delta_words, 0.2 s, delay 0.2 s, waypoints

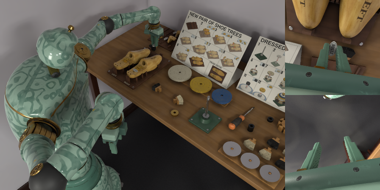R -145 862 619, -1 100 0, 20 0 98, 53. L 15 1047 1493, 0 100 -1, -71 1 71, 16. Base. Camera 1982, -4 71 71, 100 6 0

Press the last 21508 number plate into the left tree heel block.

R left 1 cw 1 L left 30 up 20 near 20 ccw 14 close 8 B500500500
